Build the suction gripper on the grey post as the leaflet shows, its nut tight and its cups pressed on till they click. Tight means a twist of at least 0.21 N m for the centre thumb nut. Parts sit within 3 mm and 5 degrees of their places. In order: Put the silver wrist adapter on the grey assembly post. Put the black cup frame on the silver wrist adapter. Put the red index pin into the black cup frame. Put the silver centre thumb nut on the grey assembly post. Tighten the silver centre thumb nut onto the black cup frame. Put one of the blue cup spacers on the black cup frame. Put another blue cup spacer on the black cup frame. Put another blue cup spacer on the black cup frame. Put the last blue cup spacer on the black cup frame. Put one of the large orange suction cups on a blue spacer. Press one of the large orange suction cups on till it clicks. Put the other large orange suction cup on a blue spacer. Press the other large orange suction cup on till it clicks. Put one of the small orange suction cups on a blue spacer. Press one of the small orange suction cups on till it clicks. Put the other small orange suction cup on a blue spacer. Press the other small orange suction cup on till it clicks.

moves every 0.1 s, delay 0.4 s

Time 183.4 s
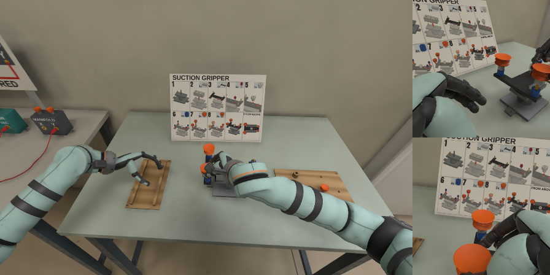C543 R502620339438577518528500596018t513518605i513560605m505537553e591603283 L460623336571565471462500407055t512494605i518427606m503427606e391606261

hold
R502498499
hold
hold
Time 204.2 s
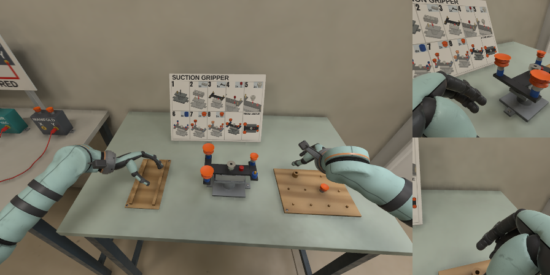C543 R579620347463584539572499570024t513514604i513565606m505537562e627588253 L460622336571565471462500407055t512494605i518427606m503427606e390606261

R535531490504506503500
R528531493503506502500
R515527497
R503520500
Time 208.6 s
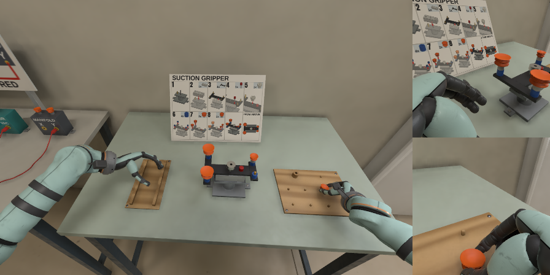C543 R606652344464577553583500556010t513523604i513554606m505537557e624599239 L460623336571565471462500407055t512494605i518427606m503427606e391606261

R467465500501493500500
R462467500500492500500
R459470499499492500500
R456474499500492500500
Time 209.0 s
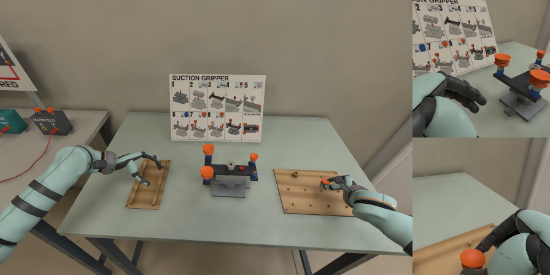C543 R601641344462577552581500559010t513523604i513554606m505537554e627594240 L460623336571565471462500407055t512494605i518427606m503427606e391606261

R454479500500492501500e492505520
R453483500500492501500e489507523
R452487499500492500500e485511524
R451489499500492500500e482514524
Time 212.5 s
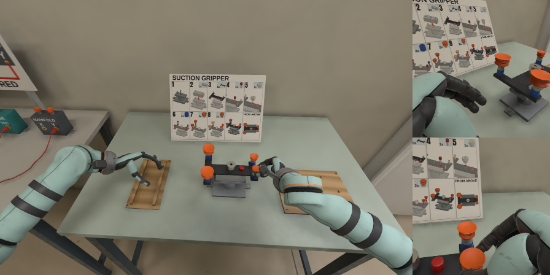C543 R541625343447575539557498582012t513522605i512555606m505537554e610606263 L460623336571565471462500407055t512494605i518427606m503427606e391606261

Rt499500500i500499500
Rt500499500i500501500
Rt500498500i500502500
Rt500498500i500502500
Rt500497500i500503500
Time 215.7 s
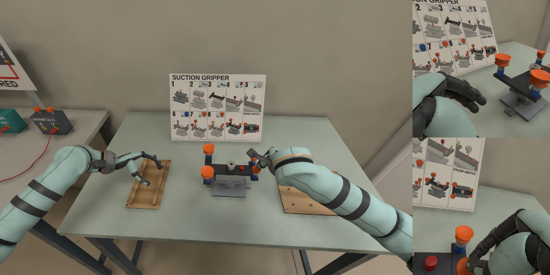C543 R541620343465590524556500583000t513537602i515544603m505536561e605601275 L460622336571565471462500407055t512494605i518427606m503427606e391606261

R500505500t500497501
R499505500
R499507500
R499508500t499497501i499501501
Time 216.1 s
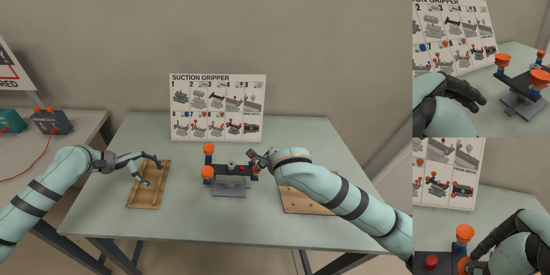C543 R541621343464590524556500583000t513532604i514548605m505536562e604601275 L460622336571565471462500407055t512494605i518427606m503427606e391606261

hold
Rt499496501i499502501
Rt499495501
hold
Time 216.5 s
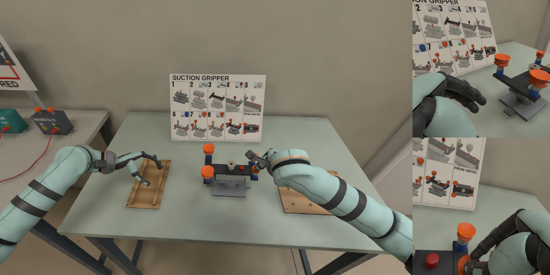C543 R541622344464590524556500583000t513532604i514548605m505536562e604602275 L460622337571565471462500407055t512494605i518427606m503427606e391606262

R499503500t499494501
R500494500
R505482498t498494501i499503500
R515470495501501502500t500499501i500501500e514486499
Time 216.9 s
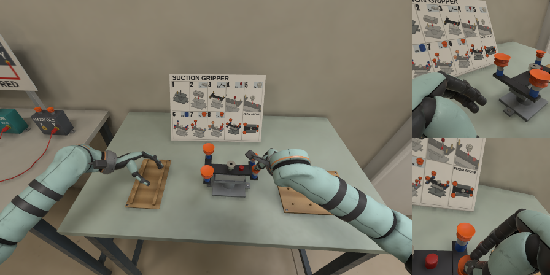C543 R541621344465590525556500583000t513532604i513548605m505536562e604602275 L460622337571565471462500407055t512494605i518427606m503427606e391606262

R528472491503500504500t500497500i499505500
R541484488505500506500t501492500i500510500
R549493488505500507500t501487499i500515499
R551497489505500508500t500483500i500518500
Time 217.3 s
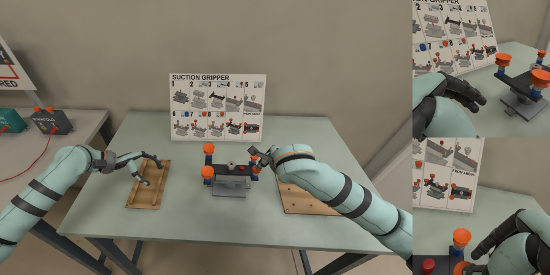C543 R544615343464590524557501582004t512527605i513550606m505536562e607599274 L460622336571565471462500407055t512494605i518427606m503427606e391606260

R549498490506500508500t500482500i500518500
R545498491506500507500t500487500
R537498492504500505500
R527498493503500504500
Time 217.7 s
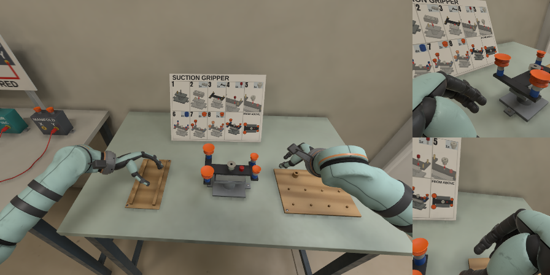C543 R563611339454584530556501583021t513516605i513563605m505536562e623593257 L460622336571565471462500407055t512494605i518427606m503427606e390606261

R516498496
R506499498501500501500
hold
hold
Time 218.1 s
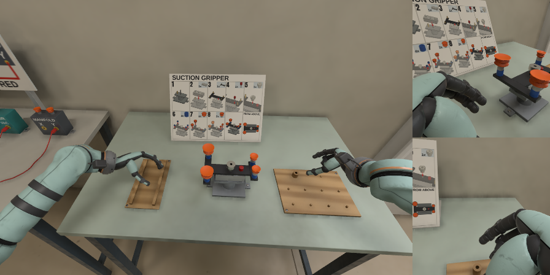C543 R579610336447577536556500583040t513503605i513575606m505536562e631586240 L460622336571565471462500407055t512494605i518427606m503427606e390606261

hold
hold
hold
hold
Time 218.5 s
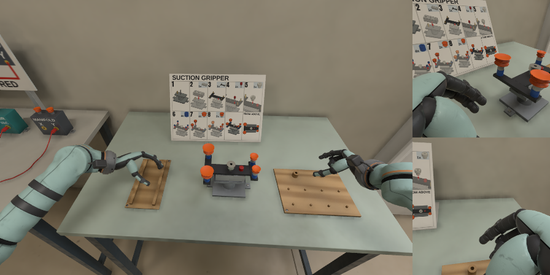C543 R581610336447576536556500583041t513503605i513576606m505536562e632585238 L460622336571565471462500407055t512494605i518427606m503427606e391606261

R499499499
hold
hold
hold
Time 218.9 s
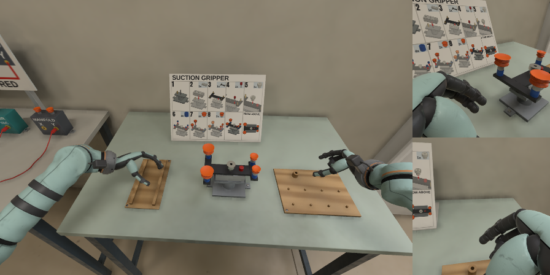C543 R581610336447576536556500583041t513503605i513576606m505536562e632586238 L460622336571565471462500407055t512494605i518427606m503427606e391606261

hold
hold
hold
hold
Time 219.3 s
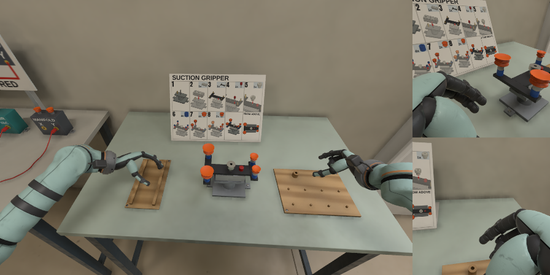C543 R581610336447576536556500583041t513503605i513576606m505536562e632586238 L460622336571565471462500407055t512494605i518427606m503427606e391606261

done
